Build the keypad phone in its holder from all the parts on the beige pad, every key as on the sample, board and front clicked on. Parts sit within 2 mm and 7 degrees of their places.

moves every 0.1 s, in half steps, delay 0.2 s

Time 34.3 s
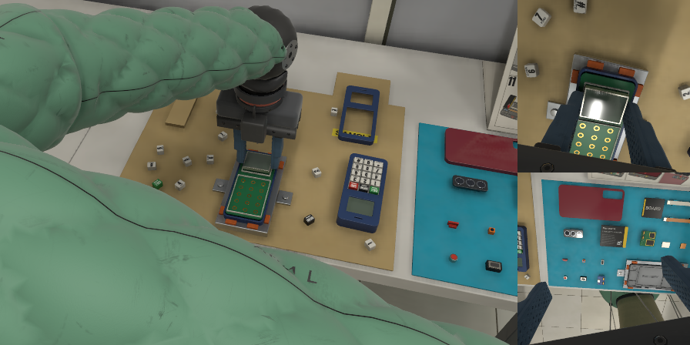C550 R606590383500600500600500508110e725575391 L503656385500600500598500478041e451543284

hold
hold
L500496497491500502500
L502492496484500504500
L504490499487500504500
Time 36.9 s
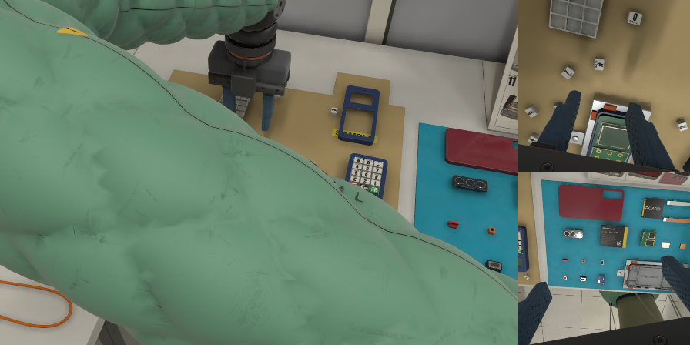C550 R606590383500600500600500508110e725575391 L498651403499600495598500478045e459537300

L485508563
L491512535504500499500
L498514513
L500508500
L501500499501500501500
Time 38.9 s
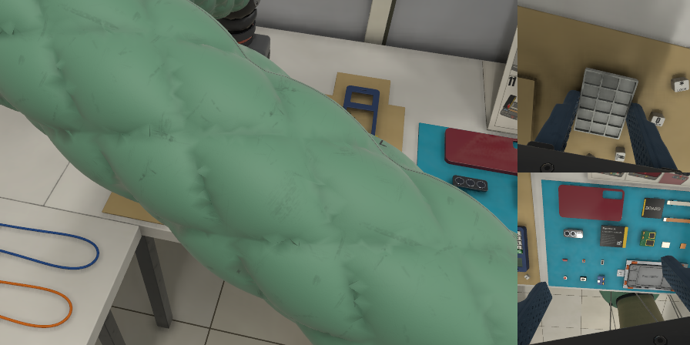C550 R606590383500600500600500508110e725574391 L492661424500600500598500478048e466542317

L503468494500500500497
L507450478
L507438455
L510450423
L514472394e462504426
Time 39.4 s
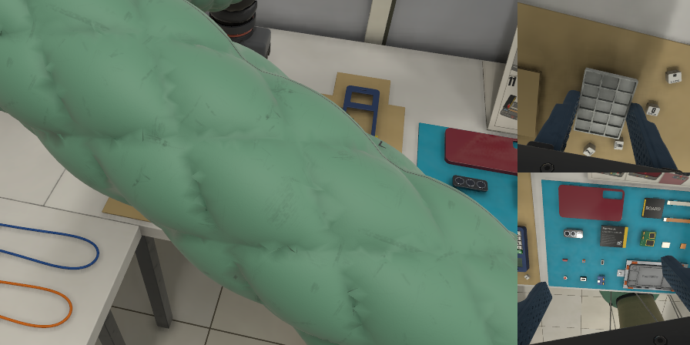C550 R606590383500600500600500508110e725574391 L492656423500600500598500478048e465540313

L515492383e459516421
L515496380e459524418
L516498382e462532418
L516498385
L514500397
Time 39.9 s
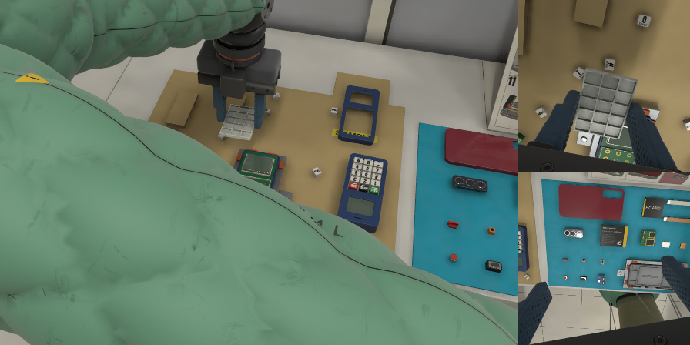C550 R606590382500600500600500508110e725575391 L496649397500600501598500478048e454540289

L511504414499500501500
L508516435
L506526459
L504524478
L502518490
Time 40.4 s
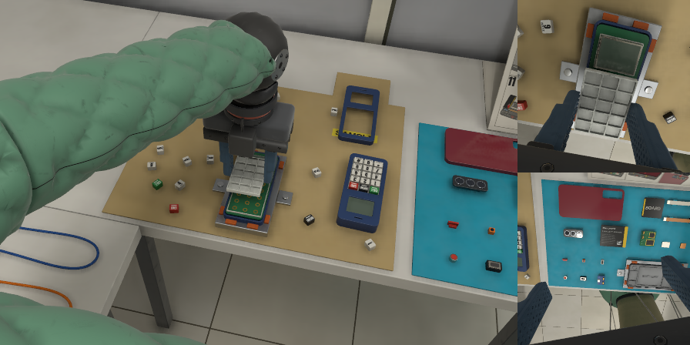C550 R606590382500600500600500508110e725575391 L499651373500600501598500478048e445552267

L502506496
hold
hold
hold
L501500499
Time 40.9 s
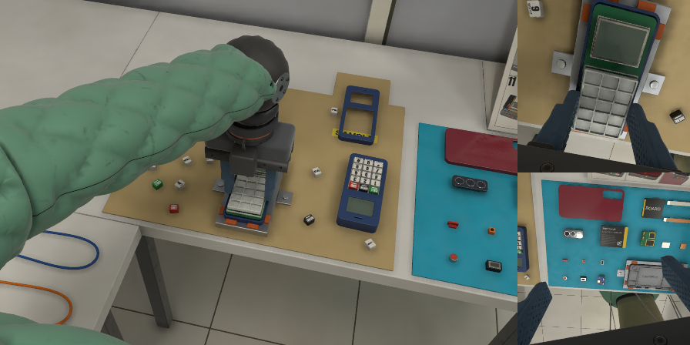C550 R606590383500600500600500508110e725575391 L499656370500600500598500478048e445555266

L501504499500500503500
L501504499
L501502499
hold
hold
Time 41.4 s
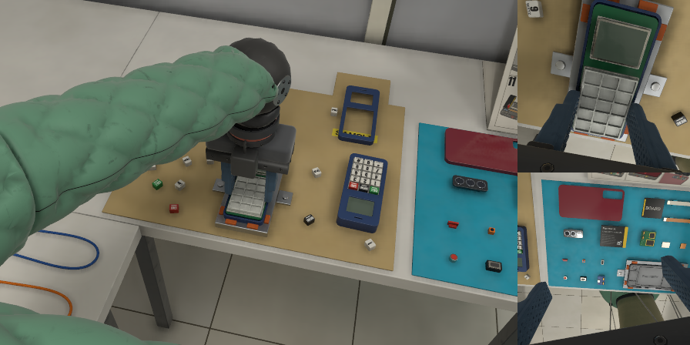C550 R606590383500600500600500508110e725575391 L499657370499600500598501478048e445553267

hold
L500498497500500500514
L500498497500500500504
hold
hold
L503494497
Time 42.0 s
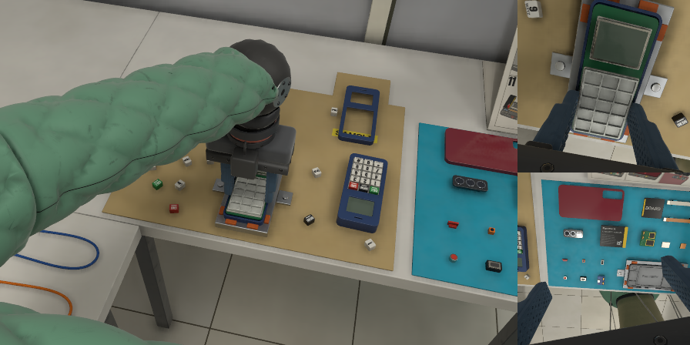C550 R606590383500600500600500508110e725575391 L499657371499600500598501478052e445554267

L502480496500502500500
L497468497500506500500
L484466501500528500500
L470470506499554501469e499506499
L457482510500574500500e496512493
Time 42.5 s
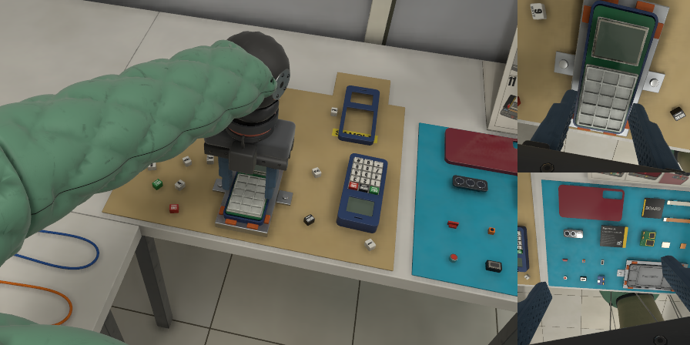C550 R606590383500600500600500508110e725575391 L499654371499600500597501474052e445554265

L450492511499586499500e497512497
L447496511500590500500
L449496509499592501500
L449494509499590501500
L450494511500590500500
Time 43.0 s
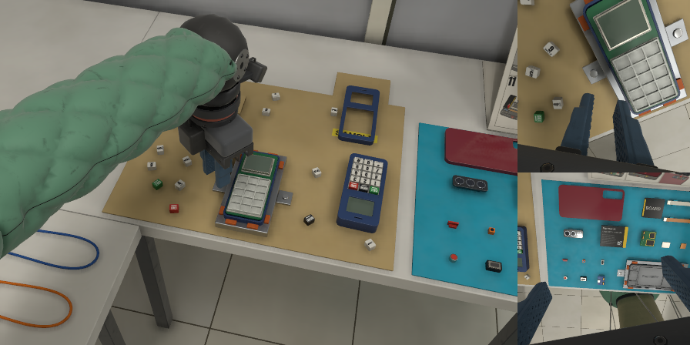C550 R606590383500600500600500508110e725575391 L486651374500600500555500416021e443560260

L449496509500592500500
L446498509500590500500
L449498509500588500500
L454502509500582500500e501496513
L463506507501568501500e502494517
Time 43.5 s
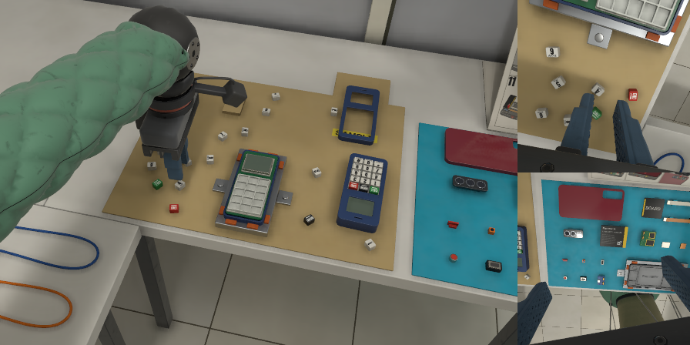C550 R606590383500600500600500508110e725575391 L472651377500600500476500403021e442563258

L470514503501552501500e503490521
L484516501500532500500
L493516498500514500500
L500506497
L502500496
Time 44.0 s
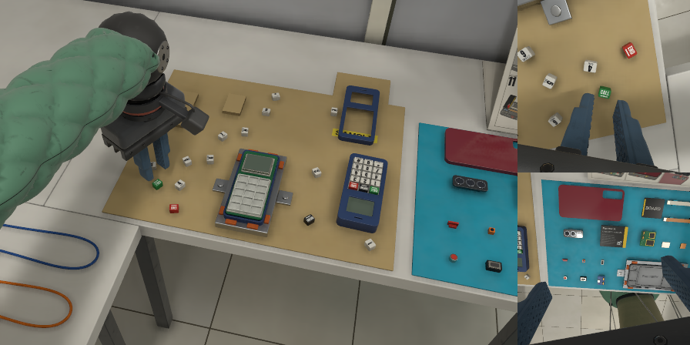C550 R606590383500600500600500508110e725575391 L464655379500600500433500426021e442565259

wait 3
L502496496
hold
hold
L502506493
L502516493
L503520494
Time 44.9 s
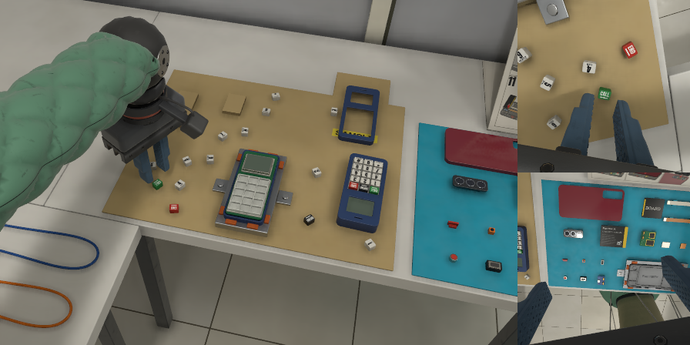C550 R606590383500600500600500508110e725575391 L464656379500600500433500426021e442565259

L503518497
L500512497
L500506497
hold
L502496496500500500490
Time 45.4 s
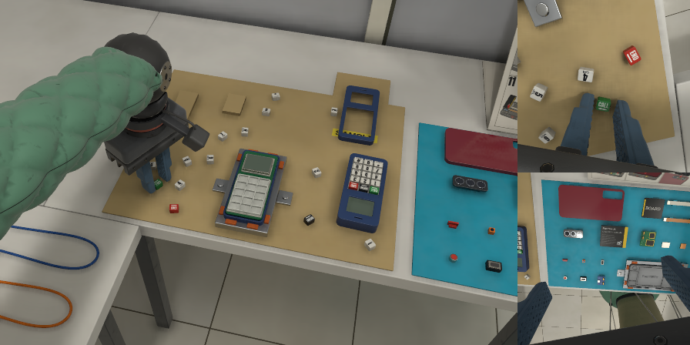C550 R606590383500600500600500508110e725575391 L464662379500600500433500426021e442564260

hold
hold
hold
L503492497
L503482497
L503470497500496500500
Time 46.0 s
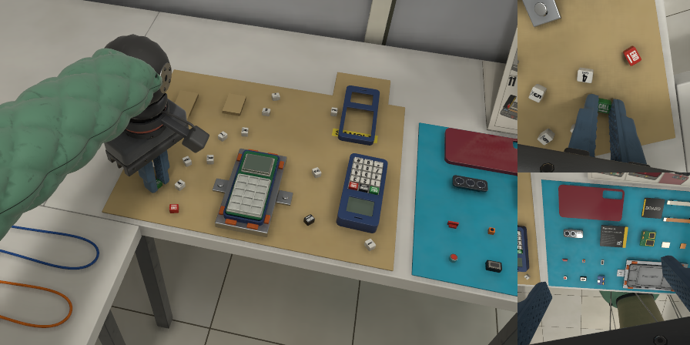C550 R606590383500600500600500508110e725575391 L464662379500600500433500426013e442564261

L510454496500482500500
L521444494500462500500
L536450494500440500500
L544466495500424500500
L547478495500416500500e507466526
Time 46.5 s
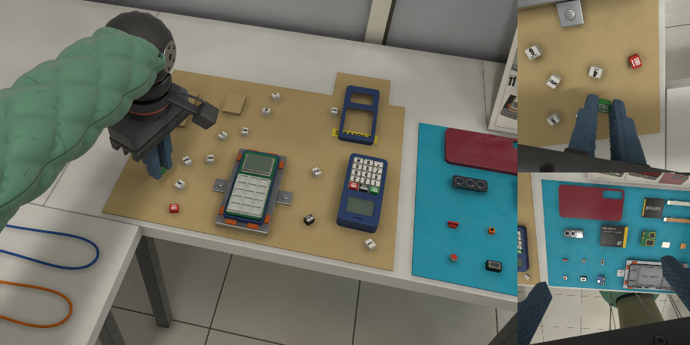C550 R606590383500600500600500508110e725575391 L467653379500600500448500414013e442564258

L547486495500412500500e507470529
L548494493500412500500e510464534
L550496495500414500500e510462534
L550496495500412500500
L548496493500414500500
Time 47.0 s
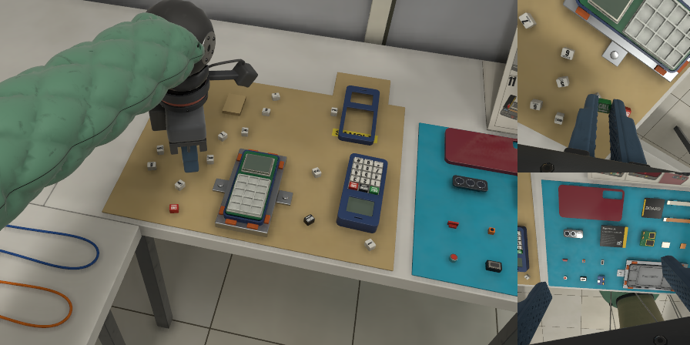C550 R606590383500600500600500508110e725575391 L479650378500600500523500403013e443559261

L548496493500414500500
L547496495500418500500
L543498496501426499500
L534502496501438499500
L527508494499450499500
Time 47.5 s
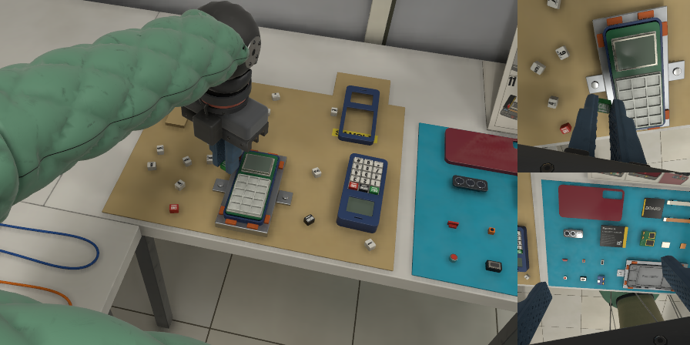C550 R606590383500600500600500508110e725575391 L492650378499600500585501447013e446551267

L521514497499464499500
L511516498500480500500
L504514499
L502506496
hold
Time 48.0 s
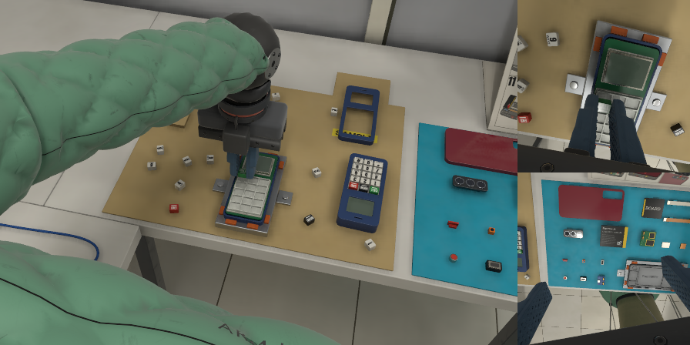C550 R606590383500600500600500508110e725575391 L497654377500600500598500478013e447547272

hold
hold
L501496499500502500500
L503498500500504500500
L501502499
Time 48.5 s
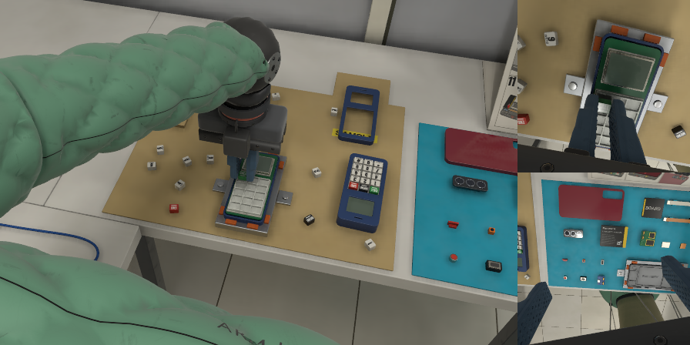C550 R606590383500600500600500508110e725575391 L497655377500600500598500478013e447547272

L501504499
L500504497
hold
L502500496
hold
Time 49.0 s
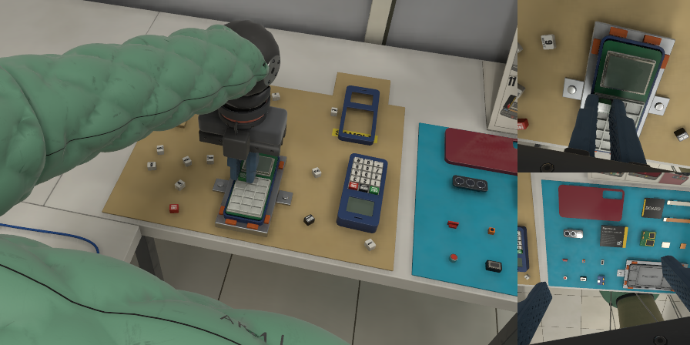C550 R606590383500600500600500508110e725575391 L497656377500600500597500476013e448547273

hold
hold
L501498499500500500504
hold
hold
hold
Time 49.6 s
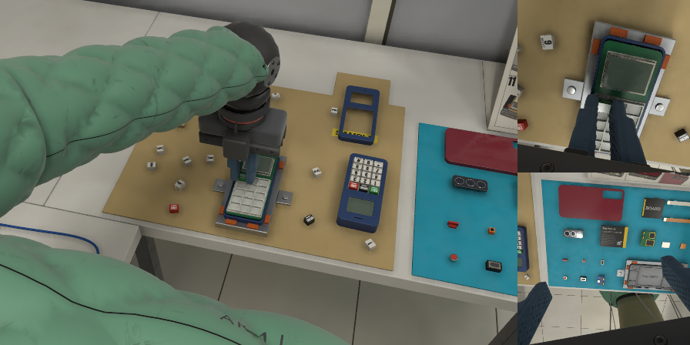C550 R606590383500600500600500508110e725575391 L497656377500600500597500476013e448547274

L500490497
L500476497
L489468491500496500500
L457472480500486500500e485532460
L432480470500478500504
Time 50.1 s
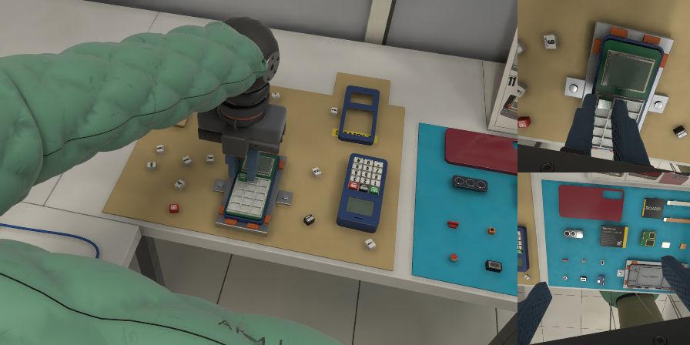C550 R606590383500600500600500508110e725575391 L497654377500600500597500477017e447547273

L422490466500476500500
L423494467501476501500
L433500469499478501500e485594446
L452506474499484501500e492602461
L461512476499488501500
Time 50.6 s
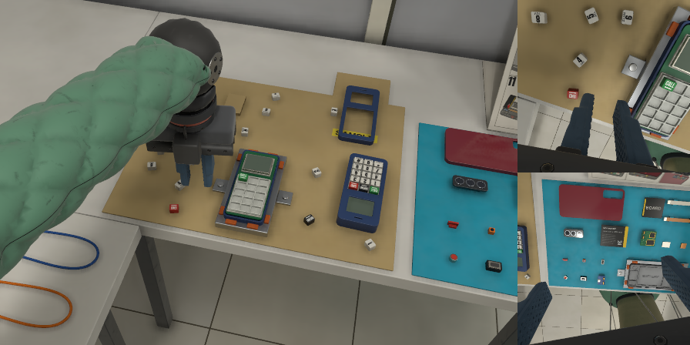C550 R606590382500600500600500508110e725575391 L479651371501600501600499496021e442566254

L472516482500492503500
L485520487e500496500
L496512490e495454507
L500502492500500500500e497456508
Le497462508
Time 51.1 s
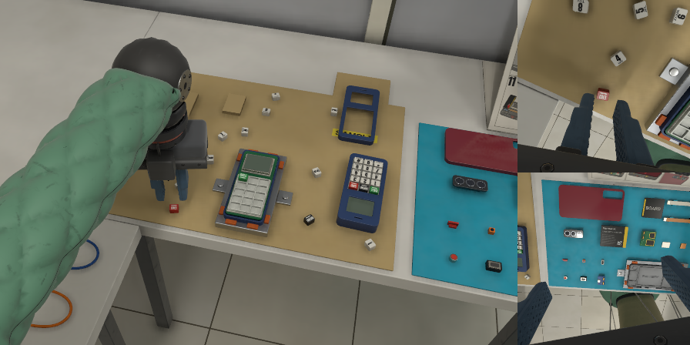C550 R606590383500600500600500508110e725575391 L471656368500600500600500504021e441593245

hold
hold
hold
hold
hold
hold
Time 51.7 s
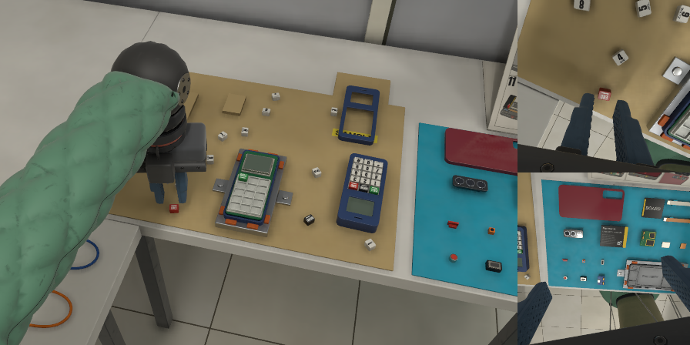C550 R606590383500600500600500508110e725575391 L471656367500600500600500504021e441592244

L502496496
hold
hold
hold
L503506494500498500500
L503516494
